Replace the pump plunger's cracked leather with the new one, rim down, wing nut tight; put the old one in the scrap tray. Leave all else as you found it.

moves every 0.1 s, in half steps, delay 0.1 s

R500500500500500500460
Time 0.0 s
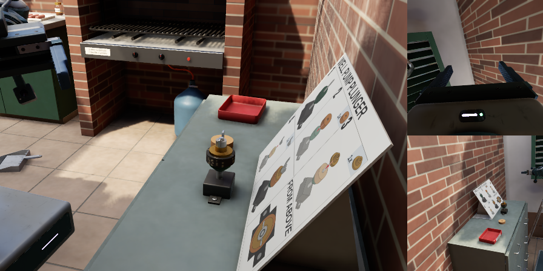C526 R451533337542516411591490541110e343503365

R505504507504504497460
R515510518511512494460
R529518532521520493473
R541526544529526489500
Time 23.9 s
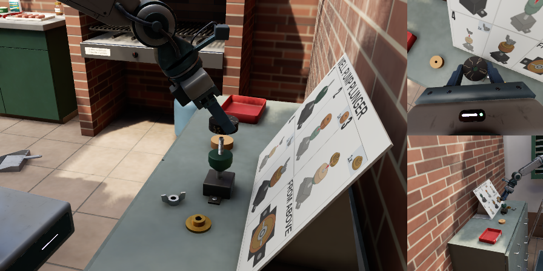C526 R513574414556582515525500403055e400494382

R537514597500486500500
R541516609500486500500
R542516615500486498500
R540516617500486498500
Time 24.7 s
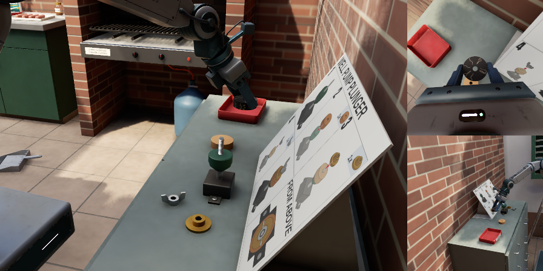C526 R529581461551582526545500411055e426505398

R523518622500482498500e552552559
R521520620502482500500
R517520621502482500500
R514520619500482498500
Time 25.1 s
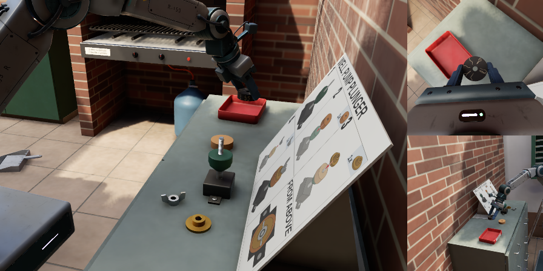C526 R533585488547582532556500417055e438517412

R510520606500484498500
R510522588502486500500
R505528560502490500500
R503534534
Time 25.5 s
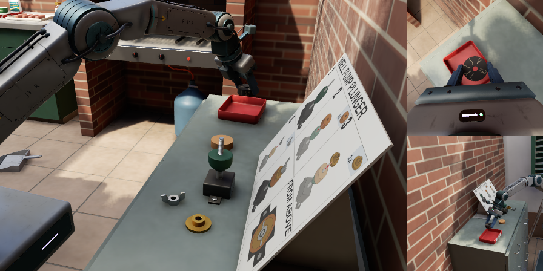C526 R535590510543582537565500424055e446533425

R500526516
R501516504
hold
R502504498
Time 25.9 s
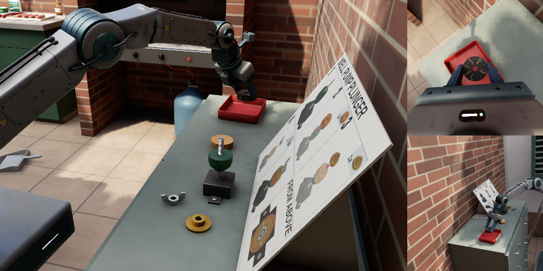C526 R535596513543582538566500425055e447538429

hold
hold
hold
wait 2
R496518501
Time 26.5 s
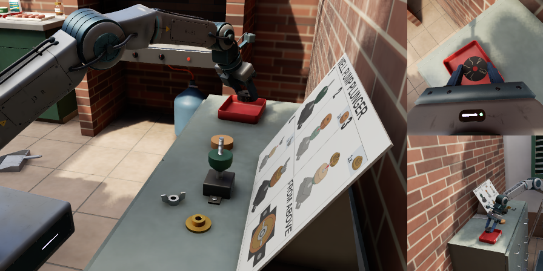C526 R535596513543582538566500425055e448538428

R494536503
R495544505500498500500
R495540505
R494528501
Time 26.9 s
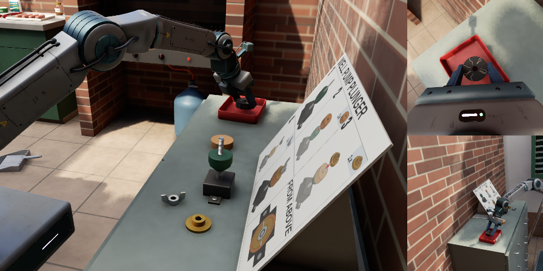C526 R535603514543582538566500425055e448539429

R496516501
R498508500
hold
hold
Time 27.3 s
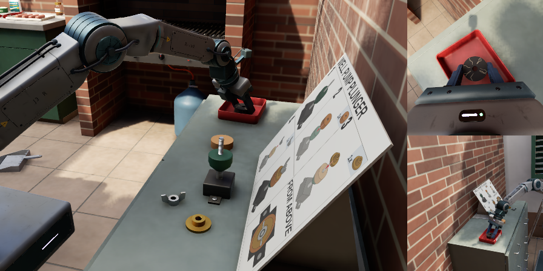C526 R534607514543582538566500425055e448540429

hold
hold
R500500500500500500515
hold
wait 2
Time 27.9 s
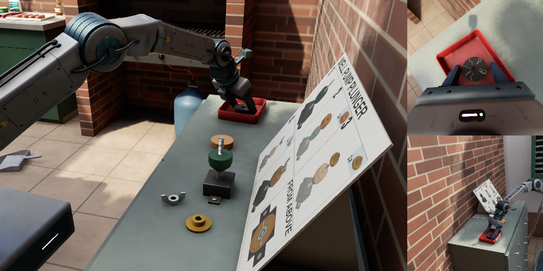C526 R534607514543582538566500425070e448540430

R500496500
R500476498
R497454496
R496448488500502500500
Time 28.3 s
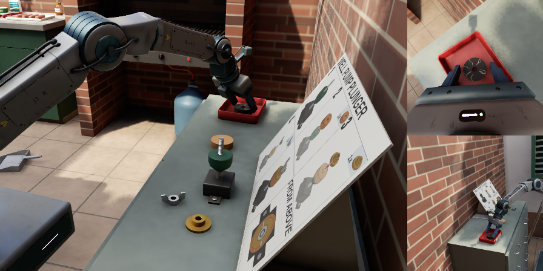C526 R534604514543582538566500425070e448539429

R492456477
R484476452498504502500
R474494425498508502500
R466504400498510502500
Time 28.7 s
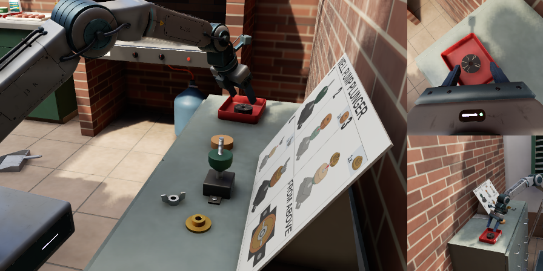C526 R531596506543582537564500424070e445532425

R462508384497510505500
R459508379497512507500
R459508381497512507500
R460508387497510505500
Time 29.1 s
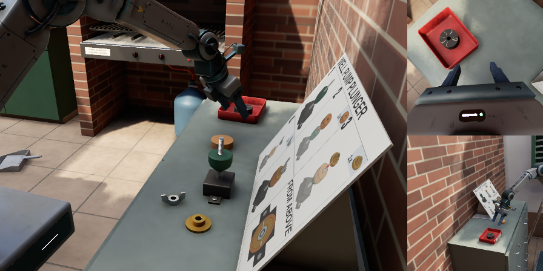C526 R523598481544584532558501418070e436516411

R464508396497510505500
R471506419497508505500
R479504445496506503500
R489504467
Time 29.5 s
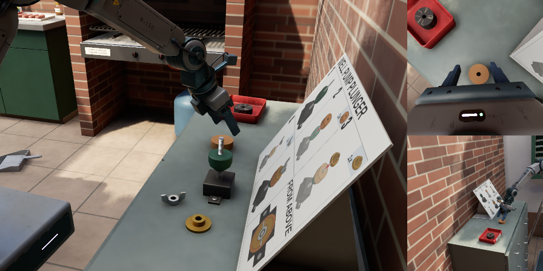C526 R517599461544586527553500415070e428507400

R495502483
R498502490500500502500
hold
hold
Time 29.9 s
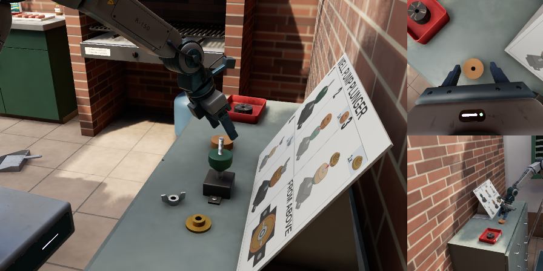C526 R515600457543586527552500414070e426505398

hold
R496516501500500500506
R492532503
R495536505
R499528504
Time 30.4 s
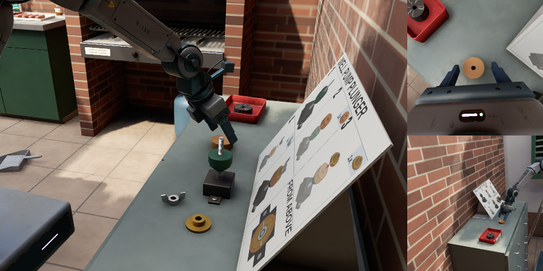C526 R515603458543586527552500414076e427506399

R502518500
R502512500
hold
R500504500
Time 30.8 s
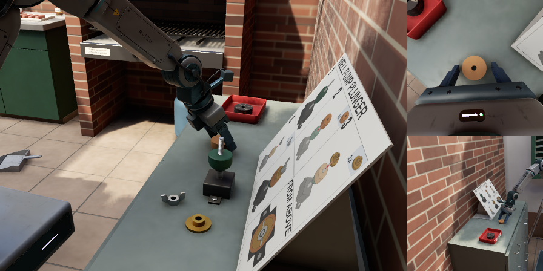C526 R515608458543586527552500414076e429507401

hold
hold
hold
R498498500500500500460
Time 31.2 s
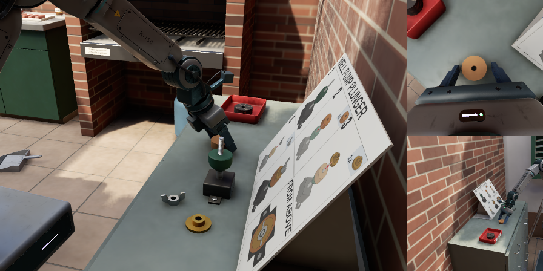C526 R515608458543586527552500414076e429507401

R500498500500500500460
R500500498500500500460
R500500498500500500490
R500488500500500500490
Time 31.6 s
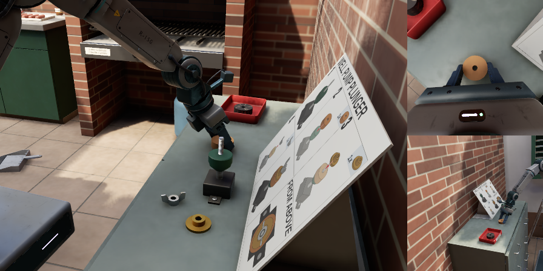C526 R515608458543586527552500414056e429507401

R500468500500500500490
R500444500
R500426500
R499422494
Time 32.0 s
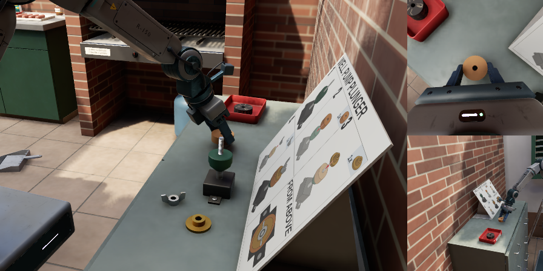C526 R515604458543586526552500414056e427506399

R497426482500502500500
R496438458500508500500
R493452432500512500500
R492464410500516500500
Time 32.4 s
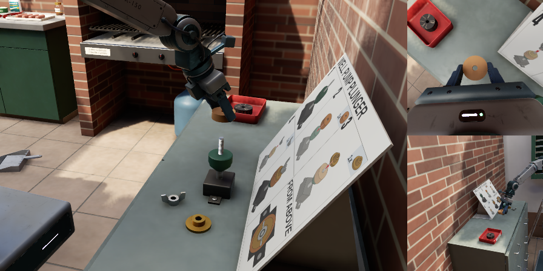C526 R514586454544586525549500413056e420501394

R492466394500520500500
R490466386498520500500
R488466386498520500500
R490470396500520500500
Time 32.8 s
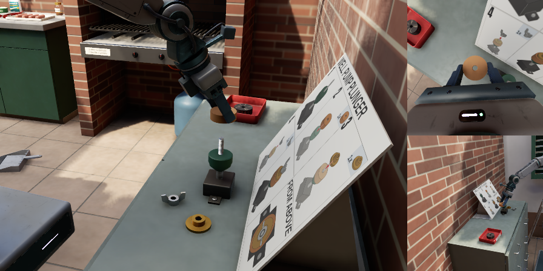C526 R513578432547586519537500407056e409497386

R492476410500516502500
R495488432500512502500
R497506456500508500500
R498522476498506498500
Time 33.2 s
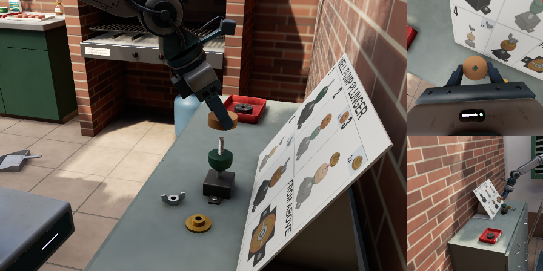C526 R511573412549586514526501403056e401494382

R498530490
R500530498500500500500
R500520500
R500512500
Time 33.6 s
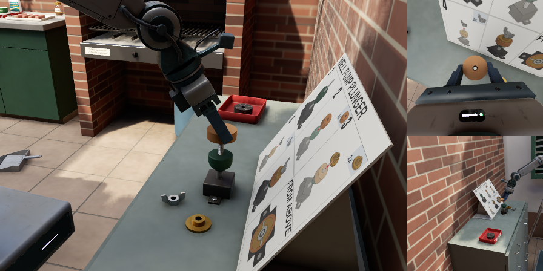C526 R511578409550586512524500403056e402495382

hold
R500502500
hold
hold
R500502500
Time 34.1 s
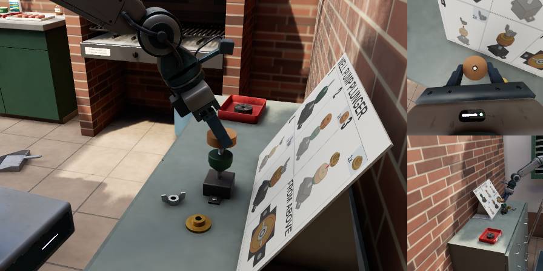C526 R511580409550586512524500403056e403495382

R500504500
R500506500
R500508500
R500510500
